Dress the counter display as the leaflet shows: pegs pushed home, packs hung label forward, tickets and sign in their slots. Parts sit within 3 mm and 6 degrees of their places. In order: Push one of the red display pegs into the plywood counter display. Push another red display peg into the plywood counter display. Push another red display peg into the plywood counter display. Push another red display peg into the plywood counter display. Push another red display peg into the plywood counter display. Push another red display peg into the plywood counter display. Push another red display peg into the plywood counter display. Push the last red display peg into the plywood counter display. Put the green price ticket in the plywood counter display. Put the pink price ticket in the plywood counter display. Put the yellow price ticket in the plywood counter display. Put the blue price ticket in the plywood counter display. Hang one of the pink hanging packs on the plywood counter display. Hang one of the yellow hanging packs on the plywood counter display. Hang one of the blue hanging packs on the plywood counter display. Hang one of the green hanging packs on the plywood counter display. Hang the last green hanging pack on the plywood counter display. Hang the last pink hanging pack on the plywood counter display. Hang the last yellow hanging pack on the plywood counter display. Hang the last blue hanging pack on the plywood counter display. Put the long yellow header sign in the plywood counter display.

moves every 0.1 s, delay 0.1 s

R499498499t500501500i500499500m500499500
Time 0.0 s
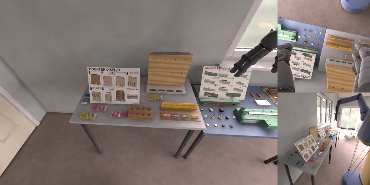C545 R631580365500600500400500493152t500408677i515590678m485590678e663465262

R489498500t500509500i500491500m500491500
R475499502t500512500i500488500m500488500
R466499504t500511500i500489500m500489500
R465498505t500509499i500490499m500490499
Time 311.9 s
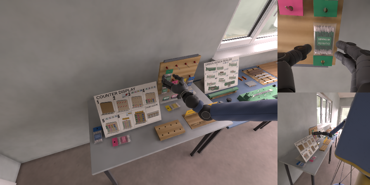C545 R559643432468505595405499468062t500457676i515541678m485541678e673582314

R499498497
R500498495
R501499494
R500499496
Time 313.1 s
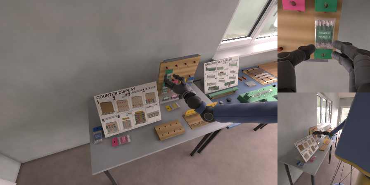C545 R560638428468503595405500468036t500470676i515528678m485529678e676581310

R499484499502500500500t500502500i500496500m500497500e503493498
R499484499502500500500t500501500i500499500m500499500
R499485500t500503500i500497500m500497500
R499487500501500500500t500501500i500499500m500501500
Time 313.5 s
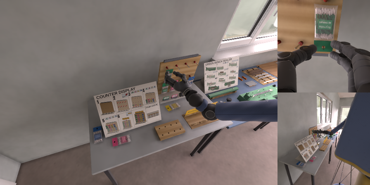C545 R560632429468501595405500468032t500472676i515526678m485527678e677578309

R498491502t500502499i500497499m500498499
R498494503501500500500t500502500i500498500m500497500
R498496504t500501500m500498500
R497498504t500503499i500497499m500497499
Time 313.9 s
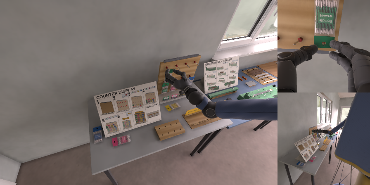C545 R560629430468500595405501468027t500474676i515524678m485524678e677578310

R497499504t500501501i500499500m500499500
R497499504t500501500i500499500
R497498504t500503500i500497500m500498500
R497498504t500501500i500499500m500501500
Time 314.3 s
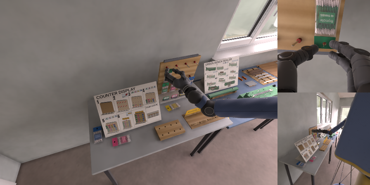C545 R559629433468500595405500468024t500476676i515522678m485523677e676578311

R497499502t500503500i500498500m500498500
R498499500t500504499i500498499m500497499
Rt500503500i500499500m500497500
Rt500501500m500499500
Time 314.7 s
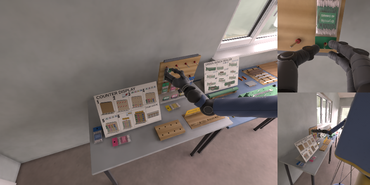C545 R559629434468500595405500468018t500479675i515520677m485521677e675578312

R499498497t500496501i500503501m500503501
R500498496t500495501m500503501
Rt500496501
Ri500502500
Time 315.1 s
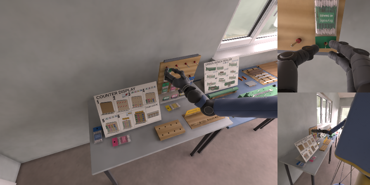C545 R559629433468500595405500468025t500475677i515522678m485523678e676578311

hold
hold
hold
R501496499
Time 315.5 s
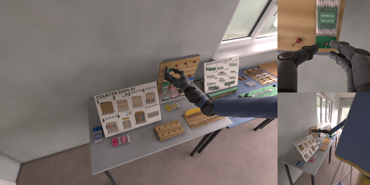C545 R559629433468500595405500468026t500475677i515523678m485523678e676578311

R504494501
R504494501
R502495500
hold
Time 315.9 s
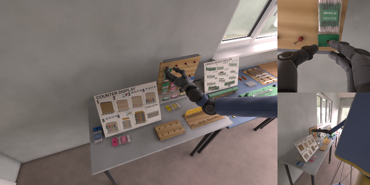C545 R561628434468500595405501468026t500475677i515523678m485523678e677577310

hold
R498500498
R496502497e499499502
R494503497e497500505
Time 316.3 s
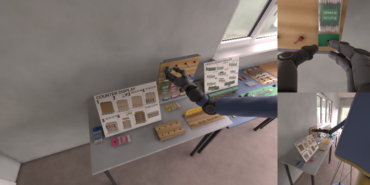C545 R560628433468501595405500468026t500475677i515524678m485523678e676577310

R494502499
R495501500
R497499501
hold
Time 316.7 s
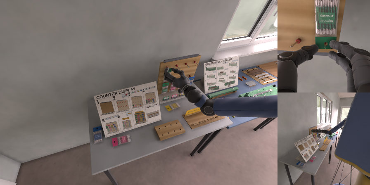C545 R559629434468500595405500468026t500475677i515524678m485523678e675578312

R499498500
hold
hold
R499498497
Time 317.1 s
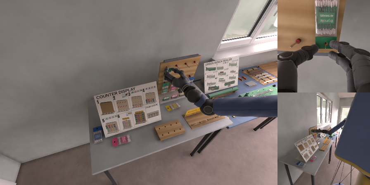C545 R559629434468500595405500468026t500475677i515523678m485523678e675578312

R500498495
hold
hold
hold
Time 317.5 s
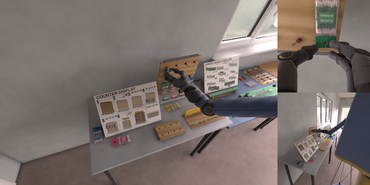C545 R559629433468500595405500468026t500475677i515523678m485523678e675578312

R501497500
R504494501
R504494500
R502495499
hold
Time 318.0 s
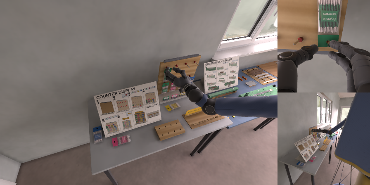C545 R560628433468500595405501468026t500475677i515523678m485523678e676577310

hold
R498500498
R496501498
R494502498
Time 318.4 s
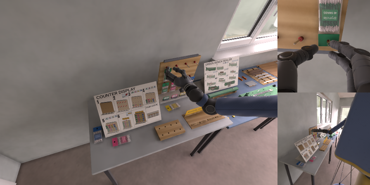C545 R560628433468500595405501468026t500475677i515523678m485523678e676577311

R494502498
R495501499
R497500500
R498499500
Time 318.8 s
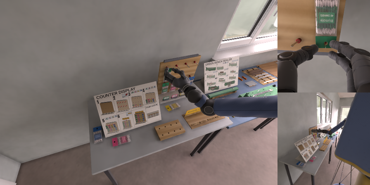C545 R559629433468500595405500468026t500475677i515523678m485523678e675578312

R499498500
hold
hold
R499499497
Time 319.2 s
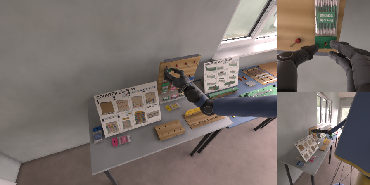C545 R559629434468500595405500468026t500475677i515523678m485523678e675578312

R500499495
hold
hold
hold
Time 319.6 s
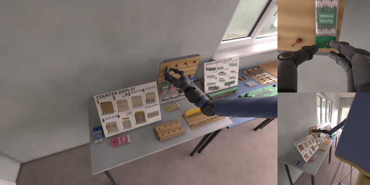C545 R559629433468500595405500468026t500475677i515523678m485523678e675578311

R502498487t500496500i500504500m500504500
R506498475499500498500t500488500i500512500m500513500e511495483
R504498469495500488500t500480500i500520500m500521500e516484477
R498498469490500478500t500482500i500518500e516475478
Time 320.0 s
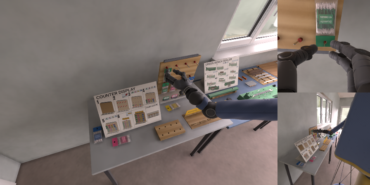C545 R561630426468503595405503468039t500468677i515530678m485530678e679576305

R489502469488498473500e512473485
R482504471487497473500m500505500
R481505473488497476500
R481505477489496481500
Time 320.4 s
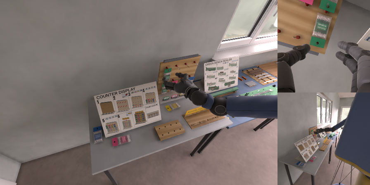C545 R556632414472530591413532463068t500454677i515544678m485544678e682566304

R480506479490496484500
R480506480491496485500
R480507481491496486500e483474532
R478508480491495486500e474468540
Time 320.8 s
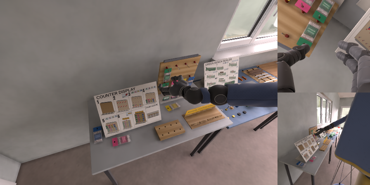C545 R548636405477548585425546453069t500453677i515545678m485545678e677558313

R476509480491495486500e464467548
R475509480490495486500e455468555
R475510480490495486500e448471556
R473512479490495487500
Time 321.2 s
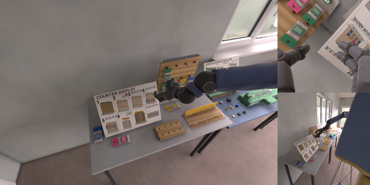C545 R538640396480562576439553441069t500453677i515545678m485545678e660546335

R472513478490495487500
R471513477490494487500
R469515476490494487500
R467517474489493487500e430481540
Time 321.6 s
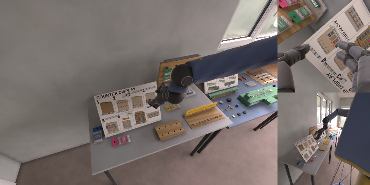C545 R527647386486574566455554429069t500453677i515545678m485545678e633536356

R465518473489492487500e429486535
R461521469488491487500e429493531
R457523466486490487500e428499527
R454523464485488486500
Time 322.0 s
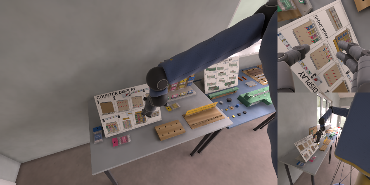C545 R512656374493586551475548416069t500453677i515545678m485545678e600531370

R453523463484486486500
R453524462483485487500
R453524462482485488500e443518511
R454524463482484490500e446521507
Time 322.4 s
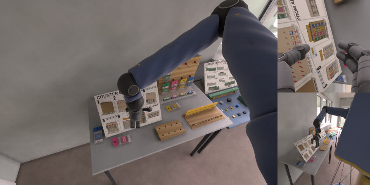C545 R493667357503596529502529404069t500453677i515545678m485545678e571537377

R456525465482484491500e452523505
R466524472485488493500e459516502
R477521481489492496500e471512500
R488518490494495499500
